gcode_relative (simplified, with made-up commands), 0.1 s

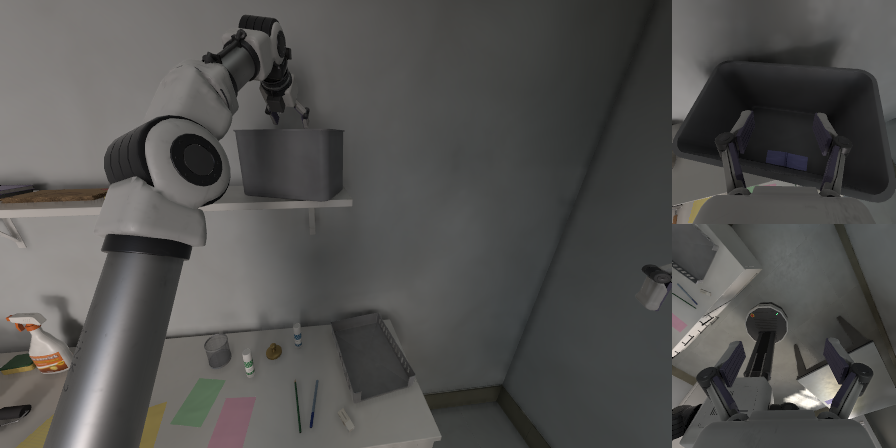R 564 -247 642, 0 0 -100, 0 -100 0, 96. L 662 503 899, 74 38 -56, 39 -91 -12, 74. Camera 136 48 858, 80 47 -36, 51 -86 0

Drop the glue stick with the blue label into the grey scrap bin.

T2 G91 G1 X0.1 Y-5.2 Z2.7 A-0.1 B-0.3 C0.0 S74.5
